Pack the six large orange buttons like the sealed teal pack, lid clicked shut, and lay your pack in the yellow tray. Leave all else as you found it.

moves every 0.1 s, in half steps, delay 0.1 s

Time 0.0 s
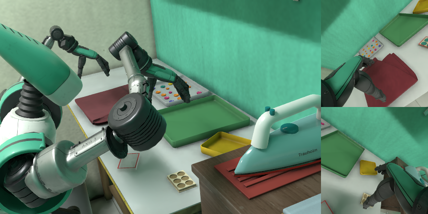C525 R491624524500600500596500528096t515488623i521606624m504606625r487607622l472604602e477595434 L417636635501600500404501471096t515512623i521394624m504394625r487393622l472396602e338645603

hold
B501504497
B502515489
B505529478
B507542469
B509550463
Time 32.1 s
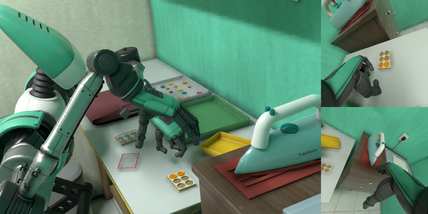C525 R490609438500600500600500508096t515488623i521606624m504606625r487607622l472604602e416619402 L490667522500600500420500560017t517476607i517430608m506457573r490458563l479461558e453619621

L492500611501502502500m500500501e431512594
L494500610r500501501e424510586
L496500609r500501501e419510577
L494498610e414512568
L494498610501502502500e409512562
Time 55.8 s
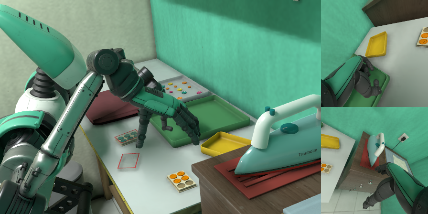C525 R490609438500600500600500508096t515488623i521606624m504606625r487607622l472604602e416619402 L497666560500600500401500515017t517476607i517430608m506457574r490460566l479461560e434625643

L506500612500494500500
L506500612
L505498611500496500500
L506498612500494500500
L506498612502494499500
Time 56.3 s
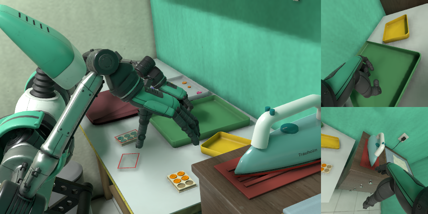C525 R490609438500600500600500508096t515488623i521606624m504606625r487607622l472604602e416619402 L499666590500600500401500510017t517476607i517430608m506457574r490460566l479461560e412627653

L506500612503494501500
L505500611501496502500
L508498612500496500500
L506498612500494500500
L506500612500494500500
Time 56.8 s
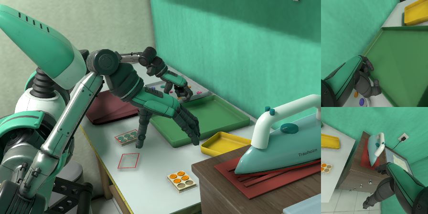C525 R490609438500600500600500508096t515488623i521606624m504606625r487607622l472604602e416619402 L501666621499600500400499505017t517476607i517430608m506457574r490460566l479461560e399627656

L507500610500496500500
L505508604500496500500
L505518592500494500500
L504528566
L501534534
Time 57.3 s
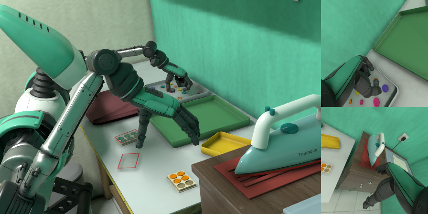C525 R490609438500600500600500508096t515488623i521606624m504606625r487607622l472604602e416619402 L503669648499600500400499501017t517476607i517430608m506457574r490460566l479461560e395627657

L498526513
L499512503
hold
hold
hold
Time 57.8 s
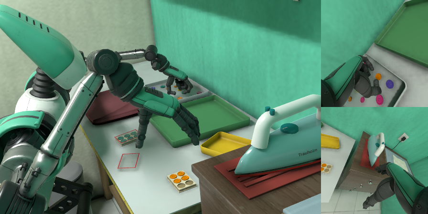C525 R490609438500600500600500508096t515488623i521606624m504606625r487607622l472604602e416619402 L503673651499600500400499500017t517476607i517430608m506457574r490460566l479461560e395628657

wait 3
L500498500
hold
L500498500
hold
L499502498
L497514497
L495524498
L497528499
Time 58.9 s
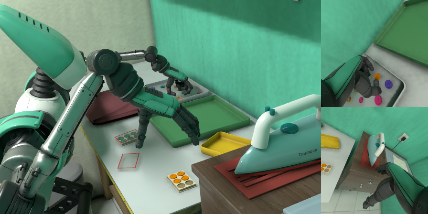C525 R490609438500600500600500508096t515488623i521606624m504606625r487607622l472604602e416619402 L502676650499600500400499501017t517476607i517430608m506457574r490460566l479461560e394628657

L498524501
L500514500
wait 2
Li500501500
Lt500495500i500505501
hold
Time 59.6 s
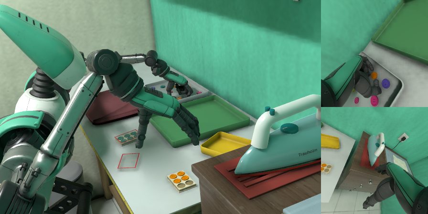C525 R490609438500600500600500508096t515488623i521606624m504606625r487607622l472604602e416619402 L502679650499600500400499501017t517475607i517431607m506457574r490460566l479461560e394628657

Li500505501
Li500505500
Lt500499500i501505500
Lt500501500i500501500
Lt500500499i500501499m500500499r500500499l500500499
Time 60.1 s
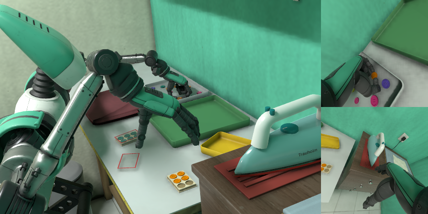C525 R490609438500600500600500508096t515488623i521606624m504606625r487607622l472604602e416619402 L502679650499600500400499501009t517471607i518437608m507457574r490460566l479461560e394628657

Lt500498498i500502498m500500497r500500497l500500497
L500494500
L500482500t501496499i501504499m500500497r500500497
L501462496m500500497r500500497l501499498
L499446490t500497499m500500497l501499498
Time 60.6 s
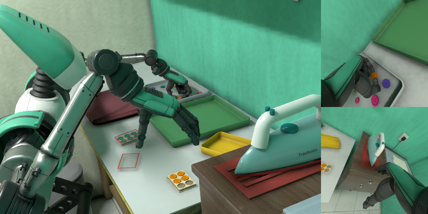C525 R490609438500600500600500508096t515488623i521606624m504606625r487607622l472604602e416619402 L502677650499600500400499501009t518471606i518437607m507457570r490460563l479461557e394628657

L500446464500502500500m500500497r500500497l501499498
L500458428500506500500m500500497r500500497l500500498
L502474402500510500500
L500490392500510500500m500499498r500499498l500499498
L501498387500508500500
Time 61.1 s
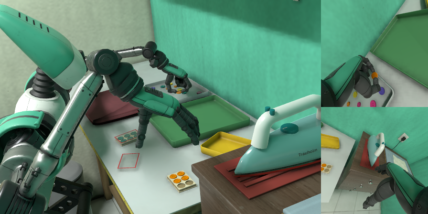C525 R490609438500600500600500508096t515488623i521606624m504606625r487607622l472604602e416619402 L502666633500600500400500505009t518470607i518437608m507456566r490460559l479460553e398627656

L501500387500508500500
L501500387500510500500m500500499r500499499
L498500386500510500500e552500490
L500500386498510501500
L501498387498508501500
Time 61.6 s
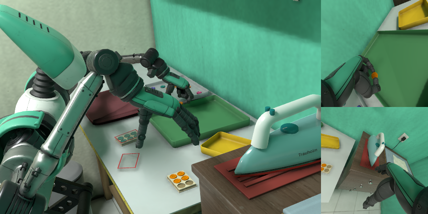C525 R490609438500600500600500508096t515488623i521606624m504606625r487607622l472604602e416619402 L502666603500600501401500514009t518470607i518437608m507456565r490459558l479459552e410628654

L501500387500508500500
L501500387500510500500
L501500387500510500500e577502465
L499500388500508500500e576498458
L501500387499508498500e578500449
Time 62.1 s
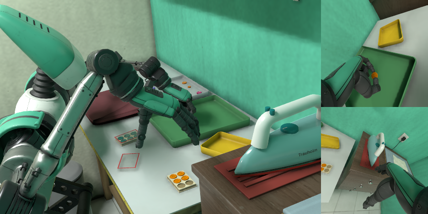C525 R490609438500600500600500508096t515488623i521606624m504606625r487607622l472604602e416619402 L502666573499600500402499522009t518470607i518437608m507456564r490459558l479459552e430630645

L501500387499510498500e577502441
L501500387500510500500e575500435
L501498389500510500500e570498429
L499500388500508500500e566498424
L499500388499508498500e560498417
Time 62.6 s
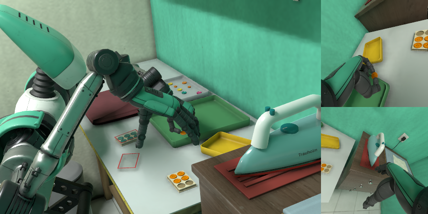C525 R490609438500600500600500508096t515488623i521606624m504606625r487607622l472604602e416619402 L502666542499600501405499530009t518470607i518437608m507456564r490459558l479459552e450629627

L501500387499510498500e554498413
L501498387497510499500e547496409
L499500388498508501500e541498405
L501500387499508498500e534496403
L501504394499510498500e524498407
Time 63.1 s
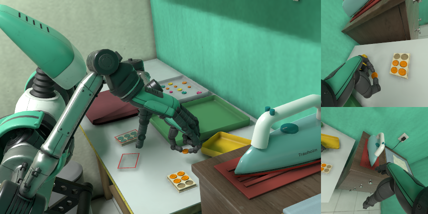C525 R490609438500600500600500508096t515488623i521606624m504606625r487607622l472604602e416619402 L502667512499600501407499538009t518470607i518437608m507456564r490459558l479459552e462628602

L500508404497510499500e516500418
L501516430497506499500
L500528458500502500500
L500522483
L501510496
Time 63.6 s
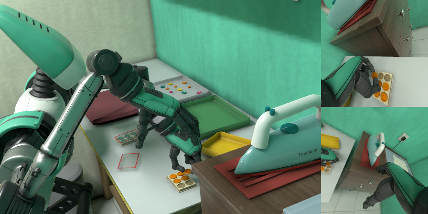C525 R490609438500600500600500508096t515488623i521606624m504606625r487607622l472604602e416619402 L502671492499600501410499543009t518470607i518437608m507456564r490459558l479459552e464630587

hold
hold
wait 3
L499500503
hold
hold
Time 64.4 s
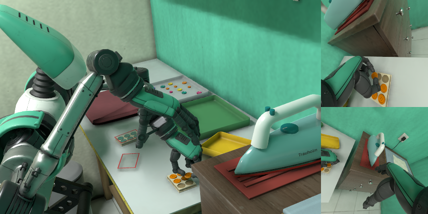C525 R490609438500600500600500508096t515488623i521606624m504606625r487607622l472604602e416619402 L502672493499600500410499543009t518470607i518437608m507456564r490459558l479459552e464630587

L499512498
L501524497
L501528497
L500522500
L498512501
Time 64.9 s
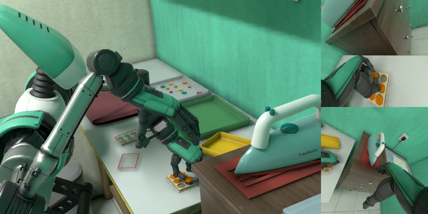C525 R490609438500600500600500508096t515488623i521606624m504606625r487607622l472604602e416619402 L502677492499600501409499542009t518470607i518437608m507456564r490459558l479459552e464633587

hold
hold
L500500500500498500500t500499499i500502499
L500500500500496500500t500499500i500501500
L500500500500496500500t500501500i500499500
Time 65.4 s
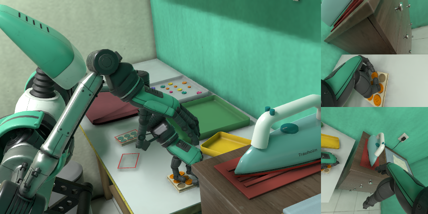C525 R490609438500600500600500508096t515488623i521606624m504606625r487607622l472604602e416619402 L502677492499600500409499541009t518470607i518437608m507456564r490459558l479459552e464633587

Lt500502500i500498500
Lt500503500i500497500
Lt500502500
L500496500t500502500i500497500
L498476501t499507501i499490500m500501503r500500502l500501502
L499452504t498511501i498486500m500500506l500500503
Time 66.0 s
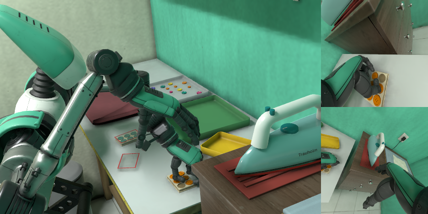C525 R490609438500600500600500508096t515488623i521606624m504606625r487607622l472604602e416619402 L502677492499600500409499540014t518474607i518434608m507456564r490459558l479459552e464632587

L499434528t496514507i497484508m500500506r500501506l500501503
L498434556t498515513i498484517m500500506e496468550
L498454585501496502500t499514515i499488516m500500504r500501505l500500502e490476574
L499480604501492504500t503509510l500500502e482494587
L497494613501490504500t502504504m500500502e474504594
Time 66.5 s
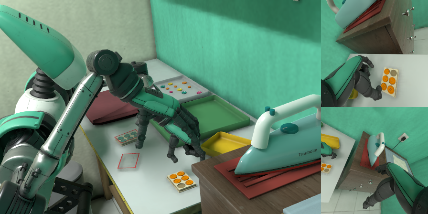C525 R490609438500600500600500508096t515488623i521606624m504606625r487607622l472604602e416619402 L502663506499600500408499539048t515495622i515409625m507456573r490460564l478460556e462627601

L496500614502492506500t501500501r500500501l500500502e466506595
L497500613502494506500t500500501e459506593
L498500615501494504500t499501500l500500501e451506589
L496502616501494504500t499501500l501501501e444506588
L497500613501494504500t499500500e441504580
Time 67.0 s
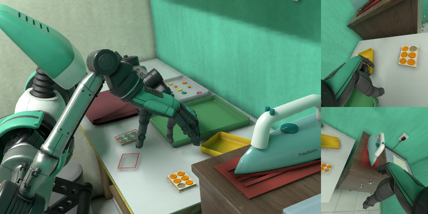C525 R490609438500600500600500508096t515488623i521606624m504606625r487607622l472604602e416619402 L501663537496600501405496532049t516497624i515409626m507456574r490460566l478460558e450628626

L497500613501492504500e437502573
L497500613501492504500
L497496613501494504500
L497498611502494506500
L497500613501494504500
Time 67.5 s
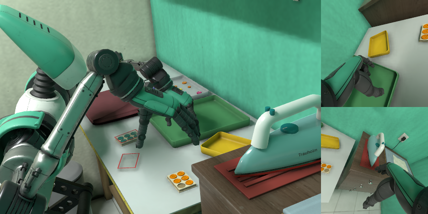C525 R490609438500600500600500508096t515488623i521606624m504606625r487607622l472604602e416619402 L501663567493600501404493526049t515497625i515409626m507456574r491460566l479461559e432629644

L499500613501494504500
L499498613501494504500e428492536
L497498613501492504500
L497498611501492504500
L497500611499494504500
